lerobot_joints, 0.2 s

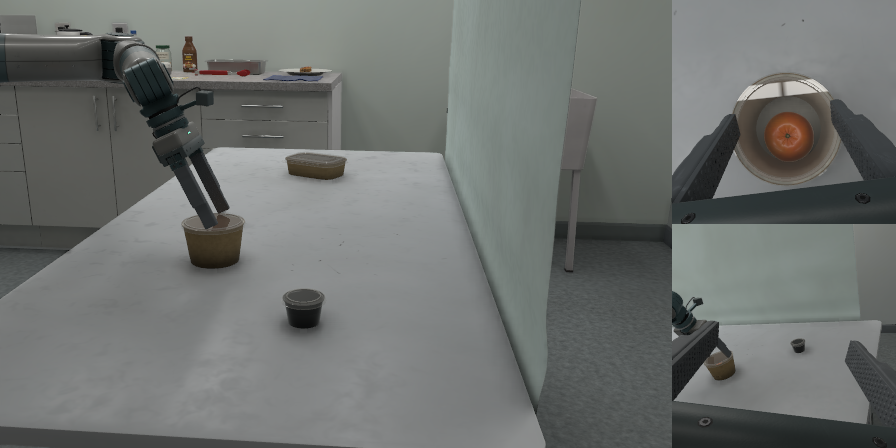R joints 34 13 -5 136 -113 77 17, 544 -32 332, 46 89 -7, 82 -45 -36, 128. L joints 73 87 -78 117 -117 77 71, 519 591 94, 33 26 -91, 61 -79 0, 92. Torso joints 599. Camera 1454 -161 435, -62 73 -29, 76 65 1
{"right_j1.pos": 33.9, "right_j2.pos": 13.0, "right_j3.pos": -5.3, "right_j4.pos": 136.3, "right_j5.pos": -113.0, "right_j6.pos": 77.4, "right_j7.pos": 17.3, "right_grip.pos": 100, "left_j1.pos": 72.7, "left_j2.pos": 86.6, "left_j3.pos": -77.6, "left_j4.pos": 116.7, "left_j5.pos": -116.5, "left_j6.pos": 77.3, "left_j7.pos": 71.4, "left_grip.pos": 72, "t1.pos": 598.6}

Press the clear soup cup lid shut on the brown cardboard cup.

{"right_j1.pos": 34.2, "right_j2.pos": 12.9, "right_j3.pos": -5.6, "right_j4.pos": 135.8, "right_j5.pos": -113.2, "right_j6.pos": 77.5, "right_j7.pos": 17.3, "right_grip.pos": 100, "left_j1.pos": 70.5, "left_j2.pos": 85.9, "left_j3.pos": -79.3, "left_j4.pos": 115.3, "left_j5.pos": -117.9, "left_j6.pos": 74.2, "left_j7.pos": 72.1, "left_grip.pos": 72, "t1.pos": 597.3}
